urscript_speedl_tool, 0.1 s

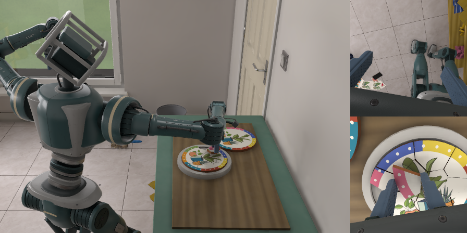R 201 950 1497, 1 100 0, 13 -1 -99, 38. L -534 634 1675, 1 100 0, 91 -1 -41, 110. Base. Camera 1033, 1 47 89, 100 -1 0

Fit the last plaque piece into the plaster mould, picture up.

speedl(in_tool([-0.110, -0.174, 0.013, 0.05, 0.00, 0.87]), a=5) # right
rq_move(180) # right
speedl(in_tool([0.000, 0.000, 0.000, 0.00, 0.00, 0.00]), a=5) # left
rq_move(0) # left
set_base([0.000, 0.000, 0.00])
